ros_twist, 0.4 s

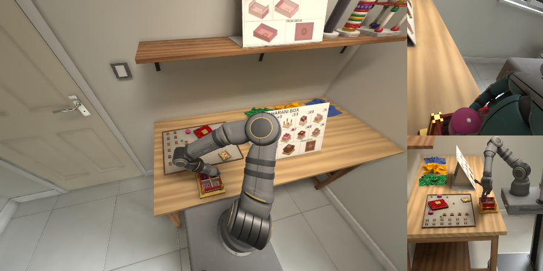R 311 20 96, 30 -30 -91, -70 -71 0, 20, tips 13 16 104, 13 60 105, 5 38 53. Base. Camera 16 141 715, 65 -15 -75, -23 -97 0

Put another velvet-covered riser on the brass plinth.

twist: {linear: {x: 0.002, y: 0.003, z: -0.010}, angular: {x: 0.00, y: 0.00, z: 0.00}}
gripper: {position: 0.005}
thumb: {thumb_x: 0.000, thumb_y: 0.000, thumb_z: 0.000}
index: {index_x: 0.000, index_y: 0.000, index_z: 0.000}
middle: {middle_x: 0.000, middle_y: 0.000, middle_z: 0.000}
cmd_vel: {linear: {x: 0.000, y: 0.000}, angular: {z: 0.000}}
